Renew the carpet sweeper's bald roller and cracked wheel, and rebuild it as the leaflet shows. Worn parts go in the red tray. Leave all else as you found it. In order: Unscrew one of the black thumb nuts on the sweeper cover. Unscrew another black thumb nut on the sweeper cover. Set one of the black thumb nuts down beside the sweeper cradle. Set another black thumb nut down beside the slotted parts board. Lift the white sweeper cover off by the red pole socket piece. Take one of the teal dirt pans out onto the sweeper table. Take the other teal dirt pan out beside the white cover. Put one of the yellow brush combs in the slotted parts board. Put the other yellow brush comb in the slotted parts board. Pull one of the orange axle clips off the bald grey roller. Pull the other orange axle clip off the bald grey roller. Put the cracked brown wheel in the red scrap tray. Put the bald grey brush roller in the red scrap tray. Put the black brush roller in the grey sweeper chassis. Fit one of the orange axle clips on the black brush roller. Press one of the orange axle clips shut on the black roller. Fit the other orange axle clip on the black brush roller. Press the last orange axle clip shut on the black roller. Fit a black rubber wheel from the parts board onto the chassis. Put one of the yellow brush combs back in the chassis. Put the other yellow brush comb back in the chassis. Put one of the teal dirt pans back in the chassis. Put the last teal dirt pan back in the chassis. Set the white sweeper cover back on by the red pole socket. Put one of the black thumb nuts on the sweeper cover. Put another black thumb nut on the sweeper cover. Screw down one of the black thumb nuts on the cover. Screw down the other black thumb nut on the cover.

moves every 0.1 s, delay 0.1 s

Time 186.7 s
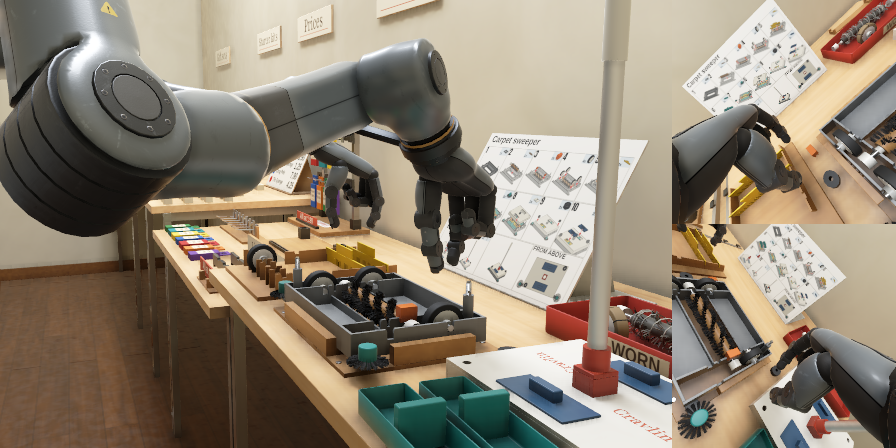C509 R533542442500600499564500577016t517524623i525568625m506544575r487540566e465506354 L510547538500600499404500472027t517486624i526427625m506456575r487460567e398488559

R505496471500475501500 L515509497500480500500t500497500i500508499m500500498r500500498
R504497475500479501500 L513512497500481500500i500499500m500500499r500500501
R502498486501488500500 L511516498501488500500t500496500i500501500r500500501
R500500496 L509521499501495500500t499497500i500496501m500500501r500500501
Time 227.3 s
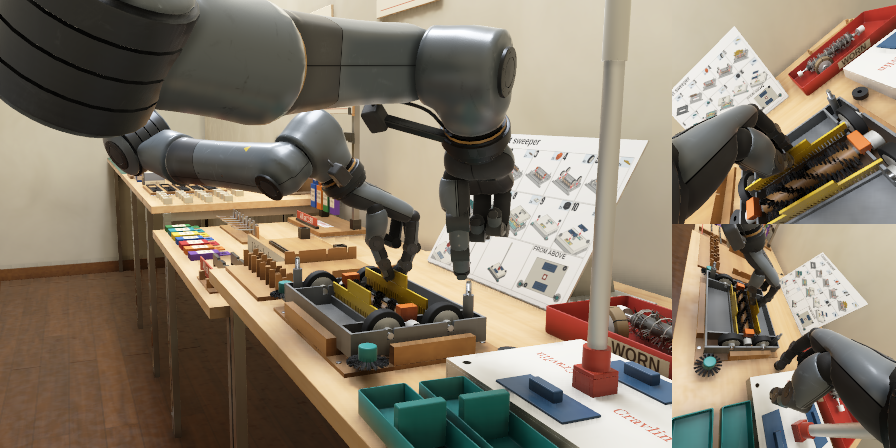C509 R535541430500600500534500594016t517524623i525568625m506544575r487540566e470491340 L522557489507600502407507464000t517462623i524446625m506446624r487458556e420513530

L500506500
L500505500
L500505500e501499502
L500505500
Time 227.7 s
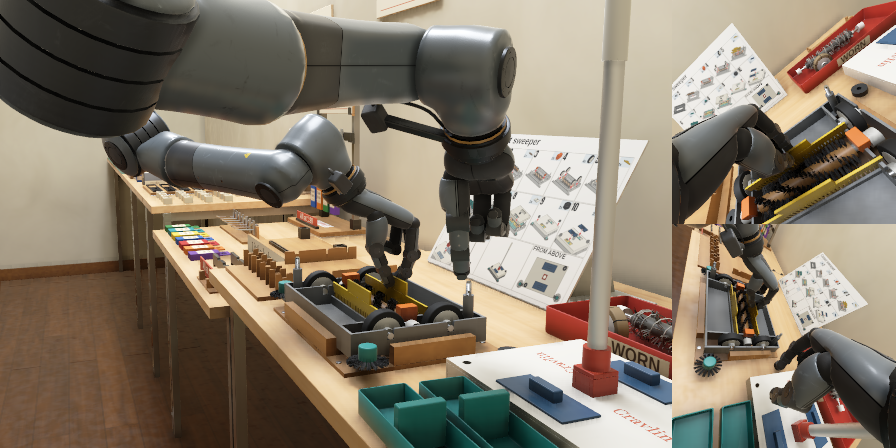C509 R535541430500600500534500594016t517524623i525568625m506544575r487540566e470491340 L522560489507600501407507464000t517462623i524446625m506446624r487458556e420513530

L500505500
hold
hold
hold
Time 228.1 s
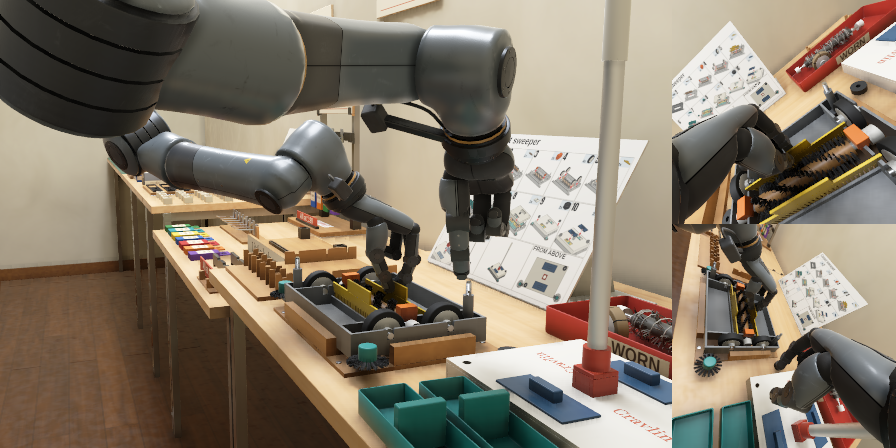C509 R535541430500600500534500594016t517524623i525568625m506544575r487540566e470491340 L522562489507600502407507464000t517462623i524446625m506446624r487458556e420513530

Rt500498501i500504501m500500503
Rt499488502i501515502m500503518
Rt500475501i502525501m500519538
Rt500469498i503531498m500551545
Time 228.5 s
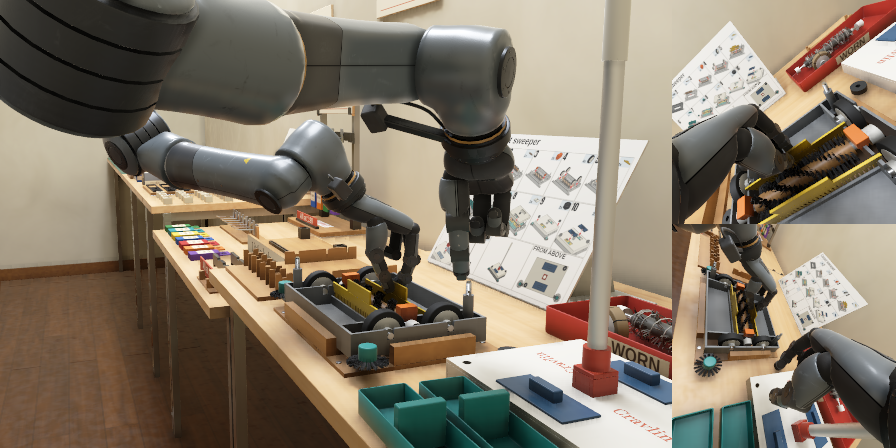C509 R535541430500600500534500594027t516517625i526578627m506544586r487540566e470491340 L522562489507600501407507464000t517462623i524446625m506446624r487458556e420513530

Rt501475496m500554531
Ri501513497m500542511
Rm500522500
hold
